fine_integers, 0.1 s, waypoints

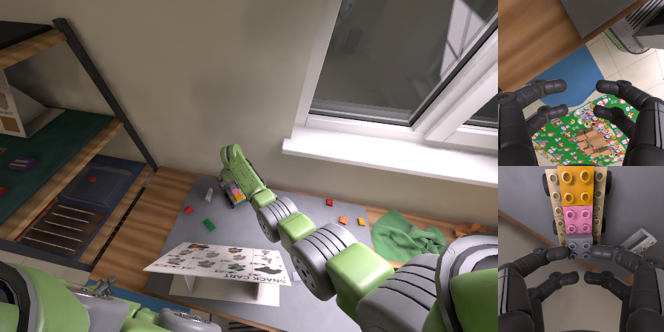R 620 62 101, 17 10 -98, -44 90 2, 25, tips 18 -22 131, 18 19 132, -18 11 128, -18 -11 129. L 151 458 110, 0 0 -100, -76 -66 0, 34, tips 19 25 131, 18 -25 131, -18 -24 130, -18 24 130. Base. Camera 108 -2 882, 61 -3 -79, -5 -100 0
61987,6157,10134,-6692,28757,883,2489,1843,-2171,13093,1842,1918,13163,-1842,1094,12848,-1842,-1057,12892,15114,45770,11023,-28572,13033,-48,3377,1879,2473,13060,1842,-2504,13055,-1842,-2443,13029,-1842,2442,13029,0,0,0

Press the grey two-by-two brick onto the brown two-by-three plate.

61960,6169,9969,-6829,28647,748,1098,1843,-1714,12863,1842,1262,12890,-1842,1064,12854,-1842,-1019,12869,15112,45731,11044,-28569,13031,-48,3467,1878,2468,13060,1842,-2466,13067,-1842,-2424,12967,-1842,2426,12968,-8,48,1
